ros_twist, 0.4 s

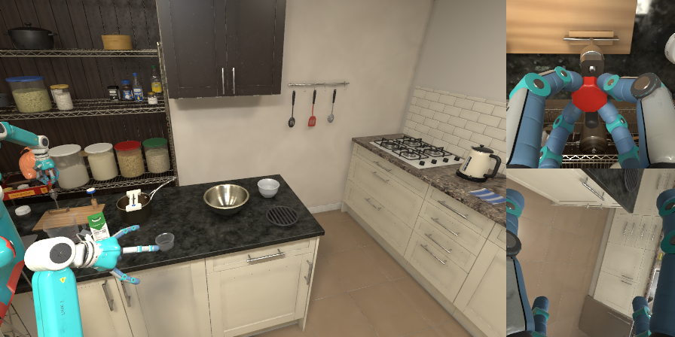R 461 -119 343, 69 38 -61, 70 -55 45, 126, tips 0 -73 123, 72 0 123, 0 72 123, -72 0 123. L 84 790 198, -2 -7 -100, -82 -57 6, 22, tips 0 17 123, 18 0 123, 0 -19 123, -18 0 122. Base. Camera 509 -753 886, 40 80 -44, 90 -44 1

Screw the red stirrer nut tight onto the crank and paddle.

right_twist: {linear: {x: 0.000, y: 0.000, z: 0.000}, angular: {x: 0.00, y: 0.00, z: 0.00}}
right_gripper: {position: 0.126}
right_thumb: {thumb_x: 0.000, thumb_y: 0.000, thumb_z: 0.000}
right_index: {index_x: 0.000, index_y: 0.000, index_z: 0.000}
right_middle: {middle_x: 0.000, middle_y: 0.000, middle_z: 0.000}
right_ring: {ring_x: 0.000, ring_y: 0.000, ring_z: 0.000}
left_twist: {linear: {x: -0.004, y: -0.005, z: -0.023}, angular: {x: 0.00, y: 0.00, z: 0.00}}
left_gripper: {position: 0.008}
left_thumb: {thumb_x: 0.000, thumb_y: 0.000, thumb_z: 0.000}
left_index: {index_x: 0.000, index_y: 0.000, index_z: 0.000}
left_middle: {middle_x: 0.000, middle_y: 0.000, middle_z: 0.000}
left_ring: {ring_x: 0.000, ring_y: 0.000, ring_z: 0.000}
cmd_vel: {linear: {x: 0.000, y: 0.000}, angular: {z: 0.000}}
